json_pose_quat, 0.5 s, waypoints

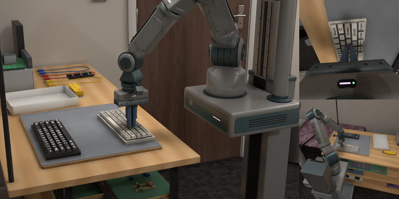R 449 23 57, 1 -1 -100, 100 3 1, 5. Base. Camera 988 1479 646, -37 -88 -31, -92 39 0
{"arm": {"position": [0.449, 0.023, 0.057], "rotation": [0.005, 0.695, 0.719, -0.001], "gripper": 0.005}, "base": [0.000, 0.000, 0.000]}

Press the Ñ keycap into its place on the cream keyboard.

{"arm": {"position": [0.449, 0.023, 0.047], "gripper": 0.000}}
